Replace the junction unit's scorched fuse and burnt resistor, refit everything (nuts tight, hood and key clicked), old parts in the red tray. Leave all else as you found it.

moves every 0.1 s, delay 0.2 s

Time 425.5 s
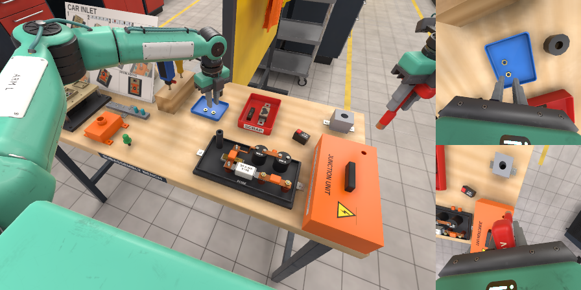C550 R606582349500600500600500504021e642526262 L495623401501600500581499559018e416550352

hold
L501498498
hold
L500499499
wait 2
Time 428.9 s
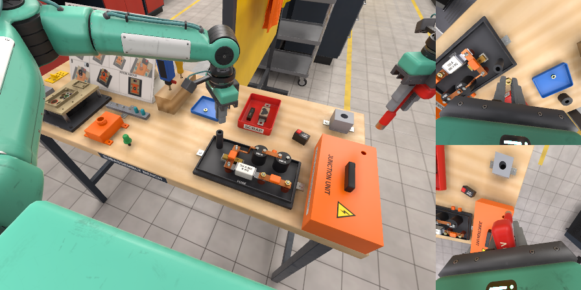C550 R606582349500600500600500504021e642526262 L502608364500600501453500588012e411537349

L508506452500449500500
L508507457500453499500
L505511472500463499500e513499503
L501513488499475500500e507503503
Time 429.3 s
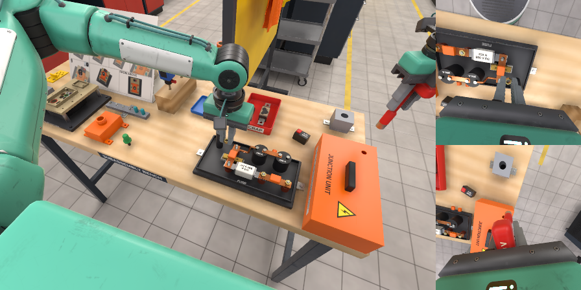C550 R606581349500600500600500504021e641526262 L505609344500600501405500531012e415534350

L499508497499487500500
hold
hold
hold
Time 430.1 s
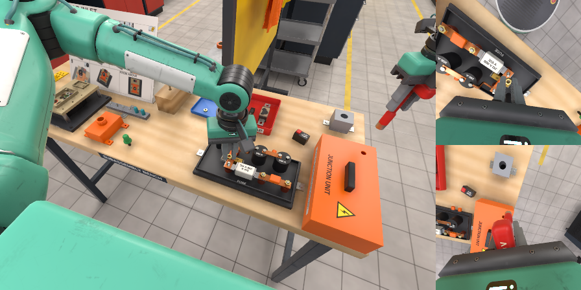C550 R606582349500600500600500504021e641526263 L507615337500600500400500492012e418535351

L499507499
L499506499
L499504499
hold
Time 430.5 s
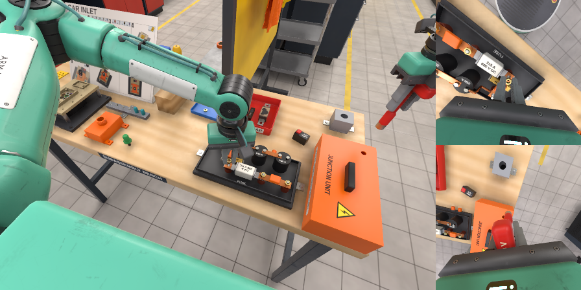C550 R606582349500600500600500504021e641526262 L507620337500600500400500492012e419538351

hold
hold
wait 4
L499501500501506500500
L499503499500514500500
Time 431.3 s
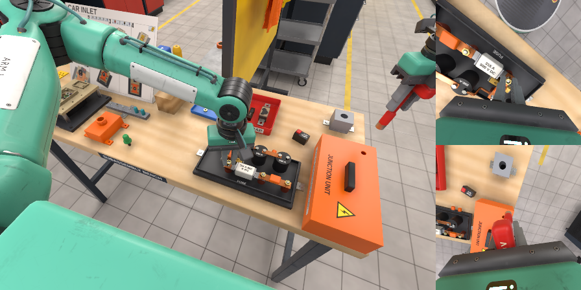C550 R606582349500600500600500504021e641526262 L507621337500600500400500492012e419539352

L499503499500531500500e499502501
L499501499500548499500
L498500500500557500500e500501500
L498500500500558500500
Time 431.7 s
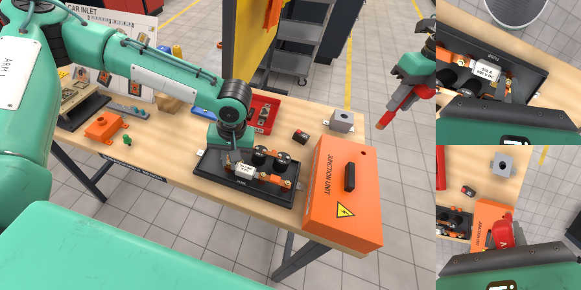C550 R606582349500600500600500504021e641526262 L507622337501600500403501524012e419539352

L498500500500558500500e500501500
L498500500500558500500
L498500500500558500500e502501500
L498500500500558500500
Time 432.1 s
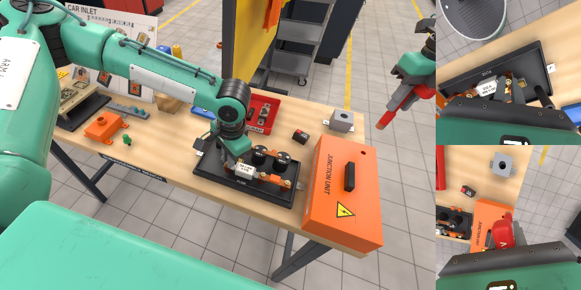C550 R606582349500600500600500504021e641526263 L506622337501600500454501589012e418539352

L499500500501558500500
L499500500501558500500e501502501
L499500500500558500500
L499500500500558500500e503498500
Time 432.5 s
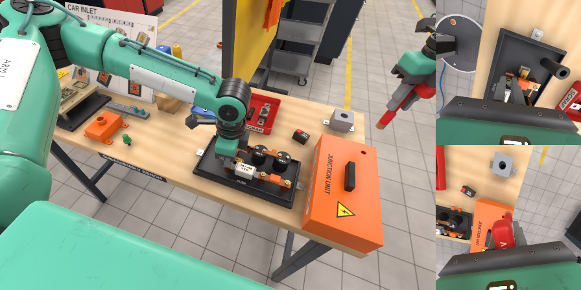C550 R606582349500600500600500504021e641526263 L507622337501600500536500593012e418540352

L499500500500558500500
L499500500501558500500
L499500500501558500500e501502501
L499500500500558500500
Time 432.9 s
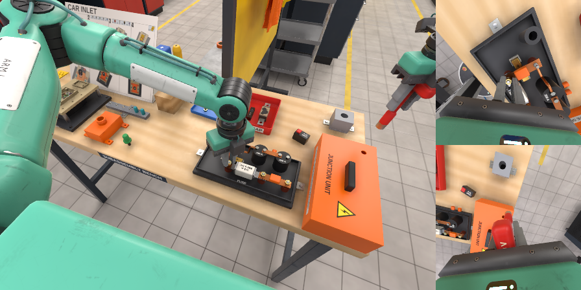C550 R606581349500600500600500504021e641526263 L507622337500600499597500524012e418540352

L499500500500558500500e503499500
L499500500500554500500
L499500500500535500500
hold
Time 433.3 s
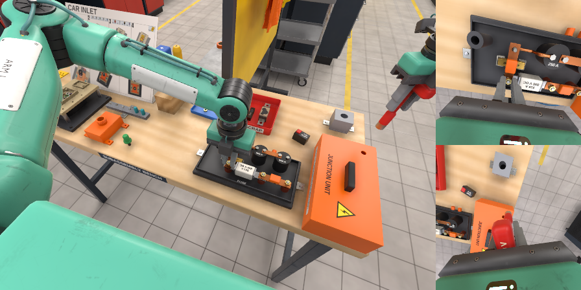C550 R606582349500600500600500504021e641526263 L507622337500600500588500453012e419540352

hold
hold
L499500500501500500510
L499500500501500500506
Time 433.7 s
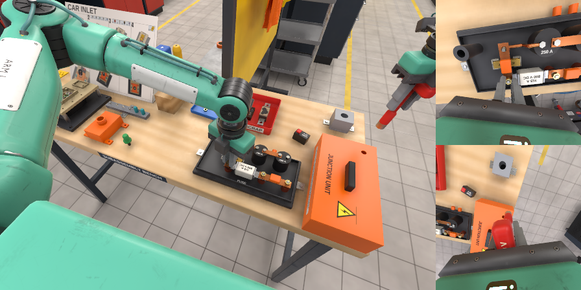C550 R606581349500600500600500504021e641526263 L507622337500600499576500435012e419540352

hold
hold
hold
hold
L499488499
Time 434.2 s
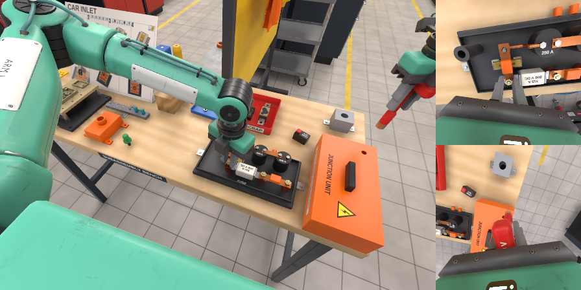C550 R606581349500600500600500504021e641526262 L507622337500600500576500435018e419540352

L499476501500497500500
L496467510500485500500
L493466521500470500500e487484494
L489477532500456500500e485487494
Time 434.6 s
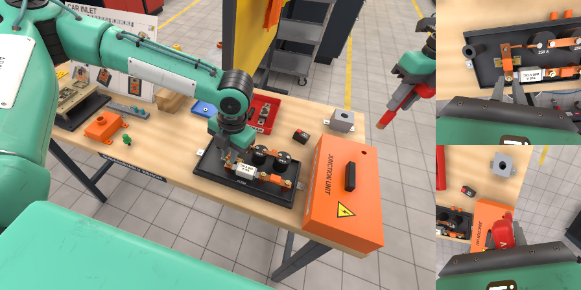C550 R606581349500600500600500504021e641526262 L507616338500600500579500438018e418538351

L487489539500447500500e487494495
L487496542500443500500e488498496
L487498542500442500500e492499497
L487499541500442500500e494499498
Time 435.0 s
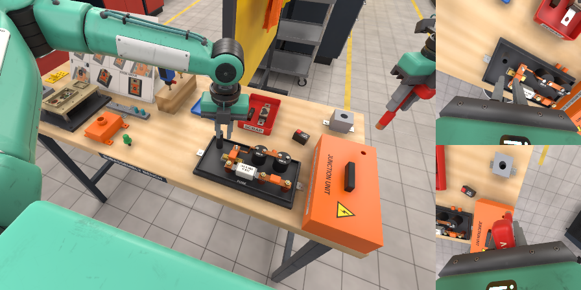C550 R606582349500600500600500504021e642526263 L502608352500600500600500500018e412533349

L487501541501442500500e496500499
L487504541501442500500e500503501
L487507541500442500500e503504502
L487509541500442500500e506505503
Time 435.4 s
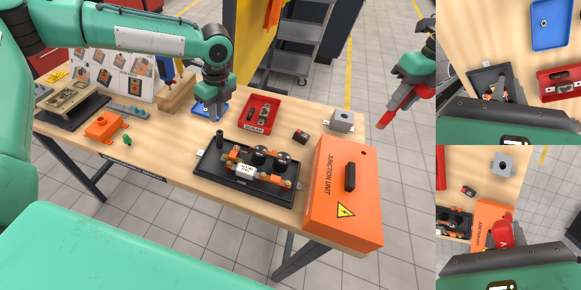C550 R606582349500600500600500504021e642526262 L497608370501600500565500576018e409532347

L488511540500442501500e508506504
L488513540500441501500e511507505
L488513540501442500500e513508506
L488514539501443500500e514508506
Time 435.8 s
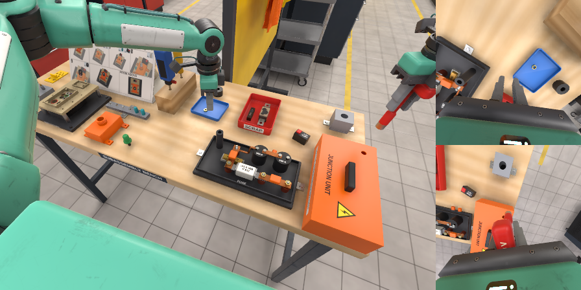C550 R606582349500600500600500504021e642526262 L492613388501600499486501599018e410534348

L489514535501445500500e515508506
L492515522500456500500
L496514509501470500500
L499509501501484500500
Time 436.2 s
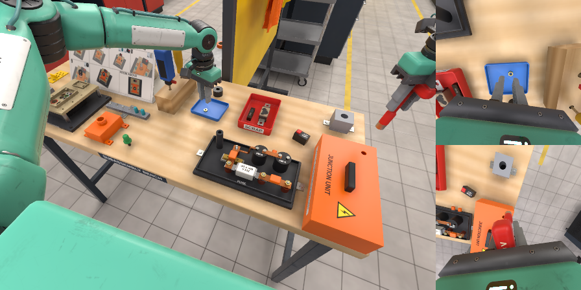C550 R606582349500600500600500504021e642526262 L487619404501600500418501558018e414537350

hold
hold
hold
L500508499500501500500
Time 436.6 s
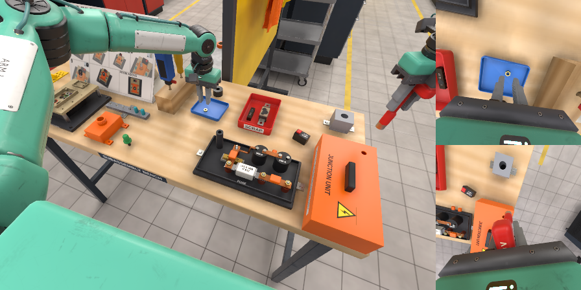C550 R606582349500600500600500504021e642526262 L487623405501600500408501540018e416539351

L500518498
L500523498500501500500
L500520499500501500500
L499511499e508505503
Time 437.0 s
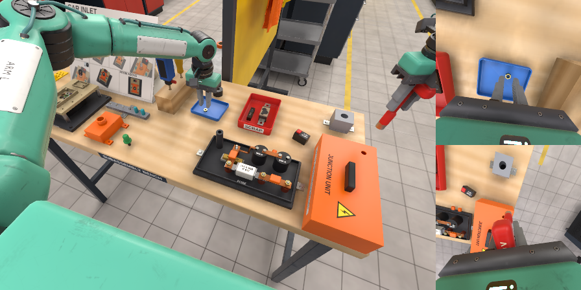C550 R606582349500600500600500504021e642526262 L487628405501600500409501541018e416541351

L499503499e505500501
Le503502501
L500499498
hold
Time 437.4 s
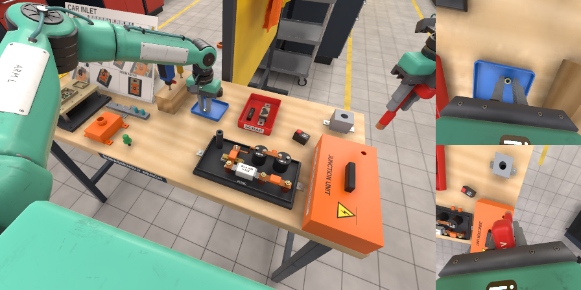C550 R606582349500600500600500504021e642526262 L487632405501600500409501541018e417543352

L500499499500500500482
hold
hold
hold
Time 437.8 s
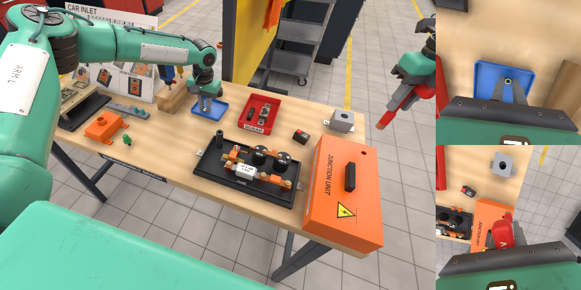C550 R606582349500600500600500504021e642526262 L487632405501600500409501541012e417543352

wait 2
L499488499
L500475497
L504461490500498500500e498479496
L508454480500495500500
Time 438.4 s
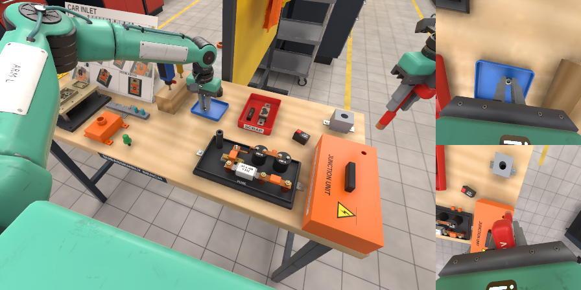C550 R606582349500600500600500504021e642526262 L487629405501600500409501541012e417543351

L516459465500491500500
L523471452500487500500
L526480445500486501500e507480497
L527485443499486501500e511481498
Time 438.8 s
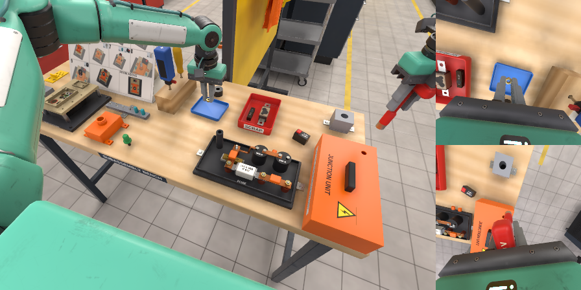C550 R606581349500600500600500504021e642526262 L494612392501600501404501530012e414531349

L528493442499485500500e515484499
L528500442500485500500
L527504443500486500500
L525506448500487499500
